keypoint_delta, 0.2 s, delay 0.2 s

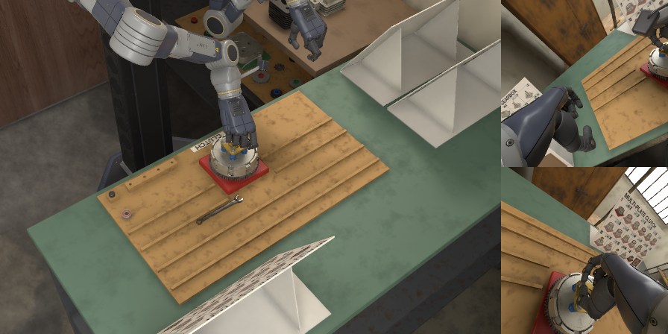R 23 1194 1085, 2 100 -4, 39 -4 -92, 0, tips 18 35 106, 22 54 108, 6 45 63, -10 43 56, -22 42 51. L 179 1101 1333, 0 100 0, -62 0 79, 24, tips 16 -20 106, 16 -74 108, 6 -44 74, -10 -40 66, -22 -39 59. Base. Camera 1303, 3 76 65, 100 -3 0

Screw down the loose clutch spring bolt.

R502502503506499506482499495t502507497i498492495m500500500r500500500l501499500 L500500500497501503503501496t500500500i500500500m500500500r500500500l500500500 B500500500
